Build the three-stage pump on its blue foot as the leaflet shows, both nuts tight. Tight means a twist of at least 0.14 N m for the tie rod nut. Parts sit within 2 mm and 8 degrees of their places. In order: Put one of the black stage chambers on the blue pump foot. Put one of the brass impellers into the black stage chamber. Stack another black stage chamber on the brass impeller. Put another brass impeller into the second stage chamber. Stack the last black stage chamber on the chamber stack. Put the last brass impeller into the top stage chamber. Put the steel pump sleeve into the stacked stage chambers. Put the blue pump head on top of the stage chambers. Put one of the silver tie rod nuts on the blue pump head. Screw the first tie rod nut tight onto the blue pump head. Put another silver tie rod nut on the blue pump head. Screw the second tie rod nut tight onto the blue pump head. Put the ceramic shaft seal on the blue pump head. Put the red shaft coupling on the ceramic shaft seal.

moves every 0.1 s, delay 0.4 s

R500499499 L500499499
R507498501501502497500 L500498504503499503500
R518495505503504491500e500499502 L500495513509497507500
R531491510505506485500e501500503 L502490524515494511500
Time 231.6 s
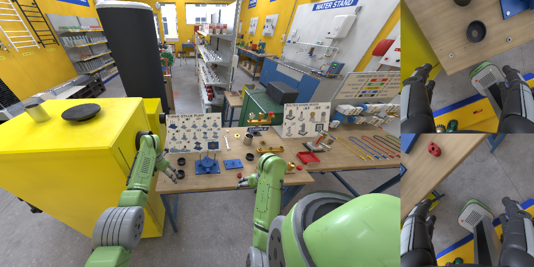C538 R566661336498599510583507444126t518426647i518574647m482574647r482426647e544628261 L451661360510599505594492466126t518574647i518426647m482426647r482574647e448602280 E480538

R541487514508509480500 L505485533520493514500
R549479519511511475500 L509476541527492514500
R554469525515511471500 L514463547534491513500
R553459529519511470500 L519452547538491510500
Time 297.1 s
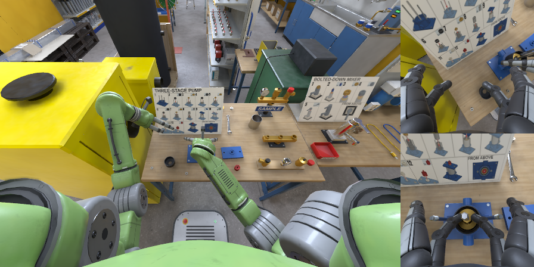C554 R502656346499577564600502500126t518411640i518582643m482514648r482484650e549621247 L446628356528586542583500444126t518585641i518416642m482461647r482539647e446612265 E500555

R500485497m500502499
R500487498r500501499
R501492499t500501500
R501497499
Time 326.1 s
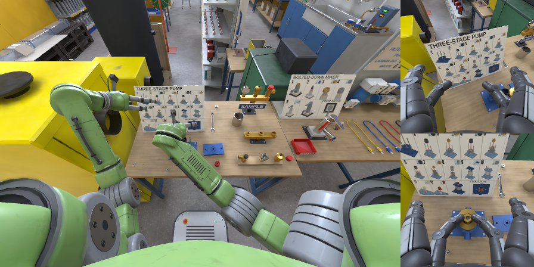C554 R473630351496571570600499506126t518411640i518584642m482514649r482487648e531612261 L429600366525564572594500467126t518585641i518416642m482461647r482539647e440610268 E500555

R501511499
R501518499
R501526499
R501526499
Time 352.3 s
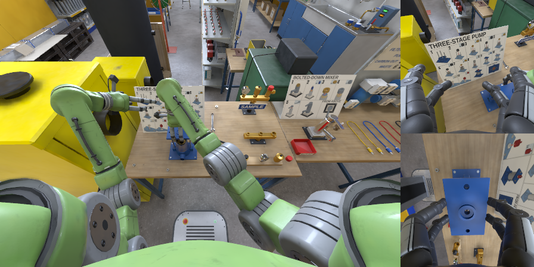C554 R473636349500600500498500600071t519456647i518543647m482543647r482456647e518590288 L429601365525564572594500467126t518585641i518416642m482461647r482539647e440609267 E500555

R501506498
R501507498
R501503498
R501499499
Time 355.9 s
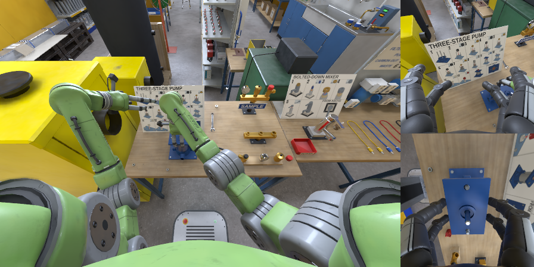C554 R473650349501600501498499600073t519456647i518544647m482544647r482455647e519599287 L429600366525564572594500467126t518585641i518416642m482461647r482539647e440609267 E500555

Ri500504500r500496500
hold
hold
hold
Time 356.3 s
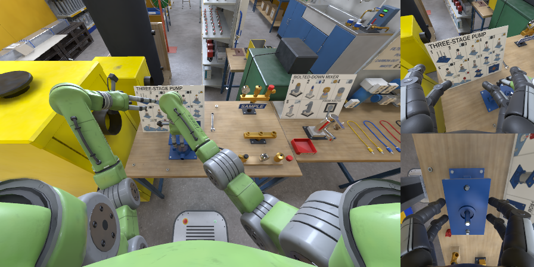C554 R473650349501600501498499600082t519451647i518548647m482548647r482451647e519598287 L429600366525564572594500467126t518585641i518416642m482461647r482539647e440609267 E500555

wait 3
Rt500508500i500495500m500495500r500504500
Ri500490500m500490500r500510500
Rt500506500i500496500
Rt500501500i500495500m500496500r500504500
Ri500493500m500494500r500505500
Rt500512499i500477497m500478497r500521497
Rt500523496i500463491m500464491r500536491
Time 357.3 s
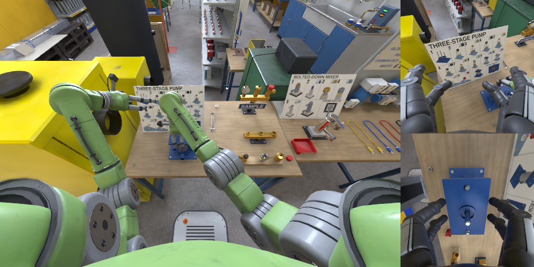C554 R473650349501600501498499600076t519454647i518547647m482547647r482452647e518598287 L429600366525564572594500467126t518585641i518416642m482461647r482539647e440609267 E500555

Rt500526496i500461490m500461490r500540490
Rt500522496i500466492m500466492r500535492
Rt500517497i500471494m500472494r500530494
Rt500514499i500475496m500476496r500526496
Rt500512499i500478497m500479497r500523497
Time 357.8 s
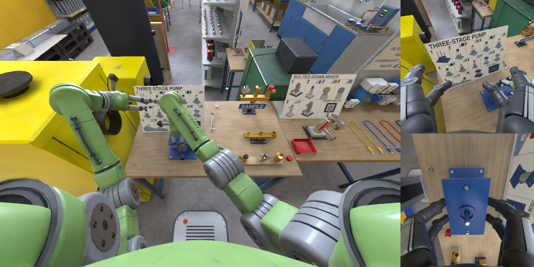C554 R473650349501600500498500600070t519456647i518542647m482542647r482456647e519598287 L429600366525564572594500467126t518585641i518416642m482461647r482539647e440609267 E500555

Rt500510499i500480497m500481497r500521497
R501498498499500499500i500482498m500482498r500519498
R500497498499500497500
R500495498499500497500
R500494499499501498500
R500494499
hold
Ri500480497m500481497r500520497
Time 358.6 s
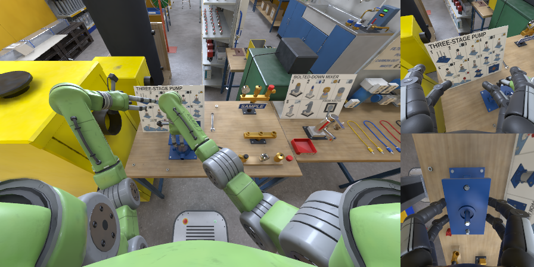C554 R473650349503600500498500600071t519456646i518543647m482543647r482456647e518598288 L429600366525564572594500467126t518585641i518416642m482461647r482539647e440609267 E500555

hold
hold
hold
hold
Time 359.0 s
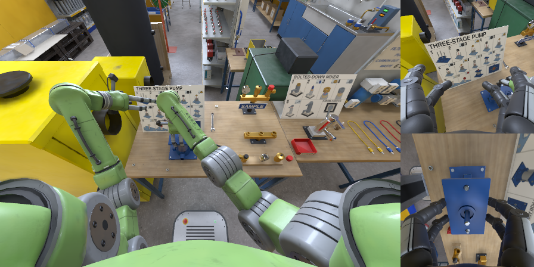C554 R473649349505600498499502600071t519456646i518543647m482543647r482456647e517596288 L429600365525564572594500467126t518585641i518416642m482461647r482539647e440609267 E500555

hold
R501497498501500499500
hold
R501499498500499499500
R502499499
R502499499
hold
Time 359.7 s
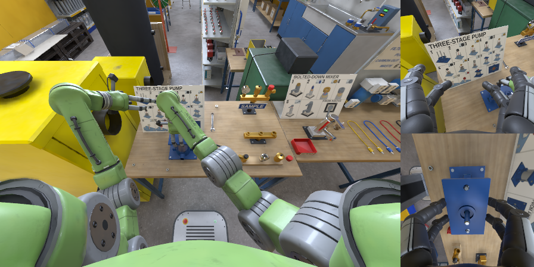C554 R473649349505600499499501600071t519456646i518543647m482543647r482456647e517596288 L429600365525564572594500467126t518585641i518416642m482461647r482539647e440609267 E500555

hold
Rt500508500i500486499m500486499r500515499
Rt500503500i500495500m500495500r500505500
R501498498t500499500i500501500m500501500r500499500
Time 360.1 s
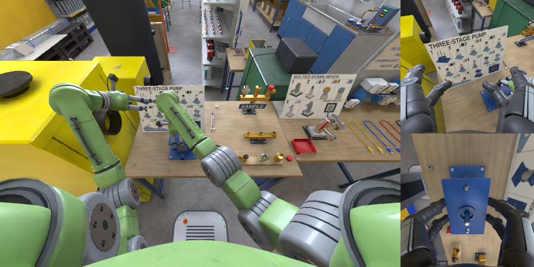C554 R473650349506600499498501600071t519456646i518543647m482543647r482456647e516596288 L429600366525564572594500467126t518585641i518416642m482461647r482539647e440609267 E500555

Rt500499500i500501500m500501500r500499500
Rt500498500i500502500m500502500r500498500
Rt500498500i500502500m500502500r500498500
Rt500495500i500506500m500506500r500495500
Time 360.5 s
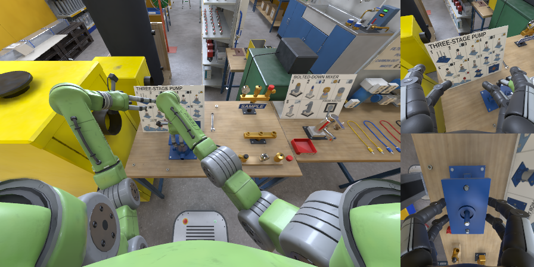C554 R473650349506600499498501600072t519455647i518543647m482543647r482455647e517596289 L429600366525564572594500467126t518585641i518416642m482461647r482539647e440609267 E500555

hold
hold
hold
hold
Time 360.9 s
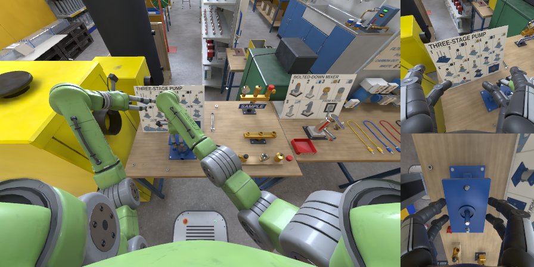C554 R473649349506600499498501600076t519453647i518546647m482545647r482453647e516596289 L429600366525564572594500467126t518585641i518416642m482461647r482539647e440609267 E500555

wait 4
Rt500508500i500495500m500495500r500504500
Rm500491500r500510500
Rt500506500m500496500
Rt500497500i500495500m500496500r500504500
Rt500496500i500495500m500500499r500499500
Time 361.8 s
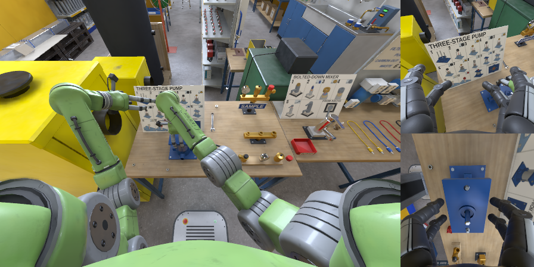C554 R473649349506600499498501600085t519449647i518551647m482550647r482449647e516596289 L429600366525564572594500467126t518585641i518416642m482461647r482539647e440609267 E500555

Ri500499500
Rt500509500i500486499m500485499r500515499
Rt500521498i500471495m500470495r500531494
Rt500529495i500459489m500460490r500543488
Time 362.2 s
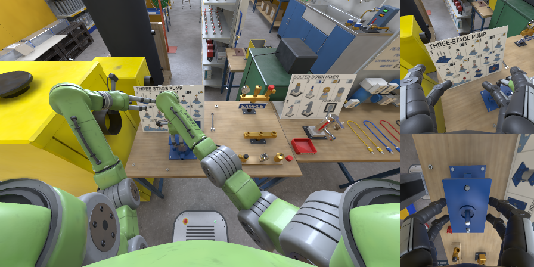C554 R473649349506600499498501600076t519454647i518546647m482545647r482455647e516596289 L429600366525564572594500467126t518585641i518416642m482461647r482539647e440609267 E500555

Rt500524496i500463491m500464491r500539490
Rt500519497i500468494m500469494r500533493
Rt499515498i500473495m500474495r500528495
Rt499512499i500477497m500477497r500524497
Rt500511499i500480497m500480497r500522497
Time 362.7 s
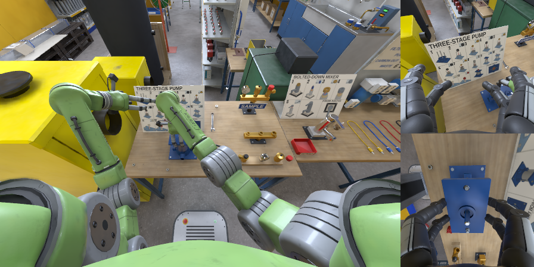C554 R473650349506600499498501600070t519457647i518543646m482542646r482456647e516596289 L429600366525564572594500467126t518585641i518416642m482461647r482539647e440609267 E500555

Rt500510499i500481498m500481498r500520498
Rt500509499i500482498m500482498
hold
R501497499i500481497
hold
Rt500510499i500480497m500480497
hold
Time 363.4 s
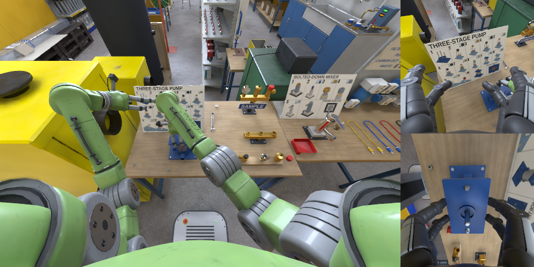C554 R473650349507600499498501600071t519456647i518543647m482543646r482456647e516596289 L429600366525564572594500467126t518585641i518416642m482461647r482539647e440609267 E500555

hold
R501495499500500498500
R501494499500500497500
R500493499500500497500
R500493499t500511499r500522497
hold
R501495499
hold
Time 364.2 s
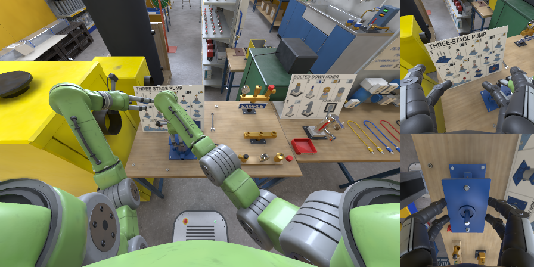C554 R473649349509600498498502600071t519456647i518543647m482543646r482456647e515595289 L429600366525564572594500467126t518585641i518416642m482461647r482539647e440609267 E500555

hold
hold
hold
hold
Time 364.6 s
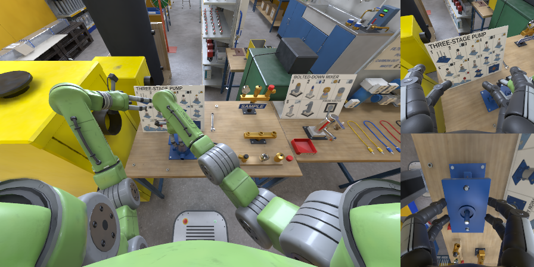C554 R473648349511599498498502600071t519456647i518543647m482543646r482456647e515594289 L429600365525564572594500467126t518585641i518416642m482461647r482539647e440609267 E500555

R502498498
R502499498
R502500498
R501500499
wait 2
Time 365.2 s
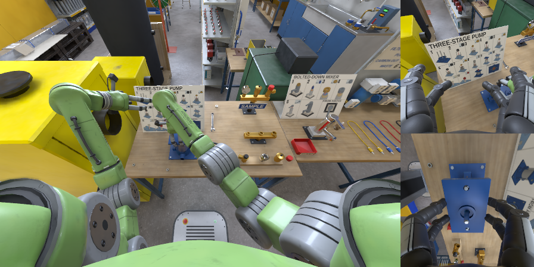C554 R473648349511599498498502600071t519456647i518543647m482543646r482456647e515594289 L429600365525564572594500467126t518585641i518416642m482461647r482539647e440609267 E500555

hold
Rt500508499i500485498m500485498r500517498
Rt500503500i500495500m500495500r500506500
Rt500499500i500501500m500501500r500499500
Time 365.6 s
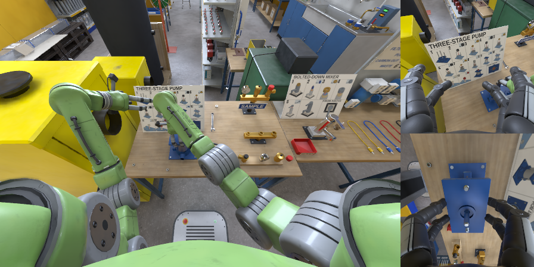C554 R473650349511599498498502600071t519456647i518543647m482543646r482456647e515595289 L429600365525564572594500467126t518585641i518416642m482461647r482539647e440609267 E500555

Rt500499500i500501500m500501500r500499500
Rt500498500i500502500m500502500r500498500
Rt500498500i500502500m500502500r500498500
Rt500495500i500506500m500507500r500494500
Rm500506500r500496500
hold
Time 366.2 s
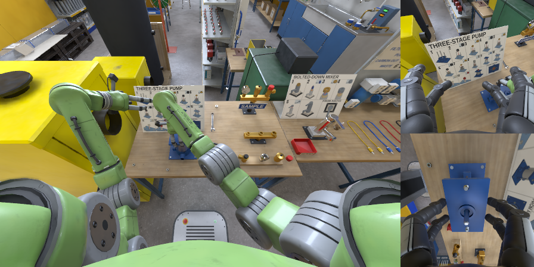C554 R473649349511599499498502600074t519454647i518544647m482544647r482454647e515594290 L429600366525564572594500467126t518585641i518416642m482461647r482539647e440609267 E500555

hold
hold
hold
hold
